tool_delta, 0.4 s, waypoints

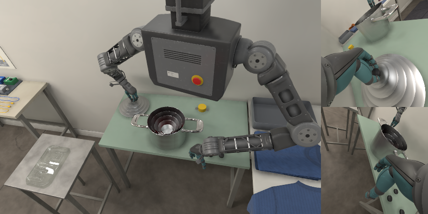R 89 1020 578, 10 99 -14, -54 17 82, 79, tips 15 0 124, 21 93 125, 4 94 126, -12 94 122. L -337 1088 1179, 1 100 0, -83 1 55, 22, tips 13 -27 124, 24 -63 125, 5 -65 125, -10 -43 56. Base. Camera 1171, -8 71 70, 99 11 0

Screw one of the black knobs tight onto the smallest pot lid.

R500499500500500500499t500500500i500500500m500500500r500500500 L502499501501501568497t500501500i500498500m500500500r500500500
